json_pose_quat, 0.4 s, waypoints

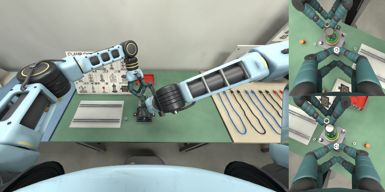R 373 -32 192, 41 18 -90, 41 -91 0, 7, tips 19 -13 130, 19 11 130, -19 6 128, -19 -5 128. L 454 31 190, -42 -18 -89, -40 91 0, 7, tips 19 11 130, 19 -12 130, -19 -6 128, -19 5 128. Base. Head 0 54. Camera 127 0 620, 58 0 -81, 0 -100 0
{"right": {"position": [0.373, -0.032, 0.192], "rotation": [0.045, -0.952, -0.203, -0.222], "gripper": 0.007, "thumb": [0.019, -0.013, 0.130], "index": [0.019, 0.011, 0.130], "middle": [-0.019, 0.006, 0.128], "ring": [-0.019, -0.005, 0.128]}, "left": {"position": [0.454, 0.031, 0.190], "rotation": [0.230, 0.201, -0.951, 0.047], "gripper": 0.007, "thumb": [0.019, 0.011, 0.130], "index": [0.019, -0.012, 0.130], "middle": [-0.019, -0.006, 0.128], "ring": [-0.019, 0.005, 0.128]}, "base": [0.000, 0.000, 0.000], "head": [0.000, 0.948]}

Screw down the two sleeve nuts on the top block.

{"right": {"position": [0.374, -0.034, 0.192], "rotation": [0.065, -0.933, -0.275, -0.223], "gripper": 0.016, "thumb": [0.019, -0.018, 0.130], "index": [0.019, 0.016, 0.131], "middle": [-0.019, 0.011, 0.128], "ring": [-0.019, -0.010, 0.128]}, "left": {"position": [0.452, 0.034, 0.190], "rotation": [0.225, 0.275, -0.932, 0.066], "gripper": 0.017, "thumb": [0.019, 0.016, 0.131], "index": [0.019, -0.018, 0.130], "middle": [-0.019, -0.012, 0.128], "ring": [-0.019, 0.011, 0.128]}}
